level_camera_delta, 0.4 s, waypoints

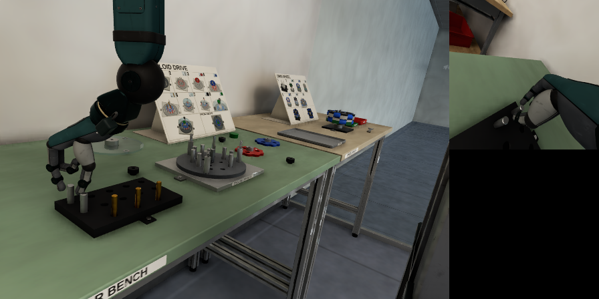R -252 249 520, -3 100 1, -98 -4 19, 11, tips 15 29 124, 15 65 126, 6 44 75. Base. Camera 297, 3 27 96, 99 -12 0

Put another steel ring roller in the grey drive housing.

R500500500500500500489t500507500i501490500m500500500
